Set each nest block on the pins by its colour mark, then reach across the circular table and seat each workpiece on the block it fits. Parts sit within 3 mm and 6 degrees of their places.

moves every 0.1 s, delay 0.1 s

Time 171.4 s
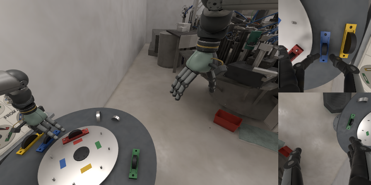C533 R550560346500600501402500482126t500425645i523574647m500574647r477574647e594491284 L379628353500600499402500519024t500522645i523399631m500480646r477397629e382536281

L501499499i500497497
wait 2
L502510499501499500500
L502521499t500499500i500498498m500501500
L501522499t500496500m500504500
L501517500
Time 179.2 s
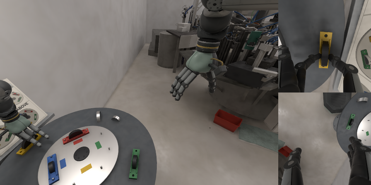C533 R550560346500600501402500482126t500425645i523574647m500574647r477574647e594491284 L358637349500600500402500518015t500518645i523401632m500485647r477401632e379542280

Lt500501500m500502500
Lt500493497i500501500m500511495r500498498
Lt500485494i500504503m500522489r500501500
L500498499t500479490i500506505m500530483r500504503
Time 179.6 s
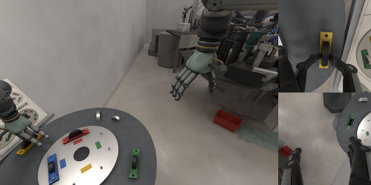C533 R550560346500600501402500482126t500425645i523574647m500574647r477574647e594491284 L358637349500600500402500518012t500517645i523399631m500488646r477402633e379542280

L500491499i500506505r500505504
L502482498t500480491i500506505r500504503
L507470497501504499500i500506505
L514462493501507499500i500507505r500502501
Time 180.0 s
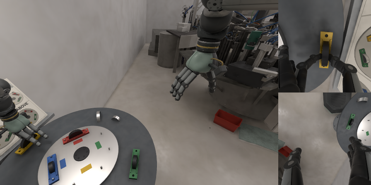C533 R550560346500600501402500482126t500425645i523574647m500574647r477574647e595491284 L359632349500600500402500519010t500515644i523406636m500488646r477409639e379539278

L529465486500509500500i500507504
L542474480500511500500i500504502r500502501
L549484478500512500500i500504502r500504503
L552492477500512500500i500506503r500505503e494491486
